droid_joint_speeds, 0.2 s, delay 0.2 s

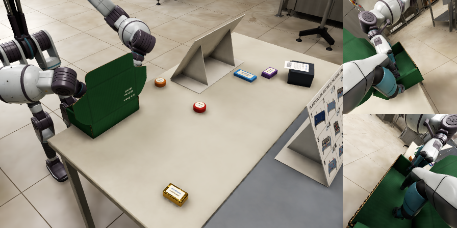R joints 41 28 -48 89 69 -67 -57, 620 -32 823, 12 0 -99, -2 100 0, 41, tips 20 16 153, 20 102 154, 8 54 91. L joints 33 28 -30 91 72 -80 -61, 608 114 851, 2 -6 -100, -4 100 -6, 3, tips 21 -42 153, 24 -75 153, 9 -56 79. Torso joints 569. Base. Camera 1503 -543 1618, -52 57 -63, 74 67 0

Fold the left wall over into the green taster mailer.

[0.00, 0.01, 0.01, -0.01, 0.01, 0.00, -0.01, 0.64, 0.000, 0.000, 0.000, 0.000, 0.000, 0.000, 0.000, 0.000, 0.000, -0.38, -0.07, 0.60, -0.32, 1.08, 0.28, -0.91, 1.00, 0.000, 0.000, 0.000, 0.000, 0.000, 0.000, 0.000, 0.000, 0.000, 0.000, -0.001, 0.000, 0.01]
